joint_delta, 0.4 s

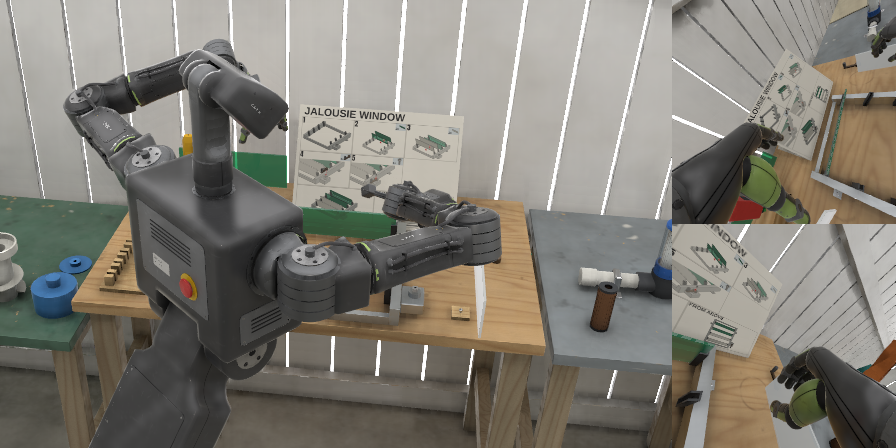R joints 90 16 -108 89 26 -59 91, 618 16 147, 38 3 -92, 91 18 38, 25, tips 15 27 125, 21 67 125, 4 67 126, -12 67 122, -27 70 109. L joints 109 87 -87 117 83 -78 30, 424 391 300, -1 0 -100, -100 1 1, 96, tips 15 12 123, 21 -106 124, 4 -106 125, -13 -107 122, -28 -104 102. Torso joints 444. Base. Camera -651 -1011 1134, 58 62 -52, 74 -67 3

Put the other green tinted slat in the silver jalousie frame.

R500500500501500499500501t500500500i501500501m500500500r500500500l500500500 L500501500501500500501500 B505543385
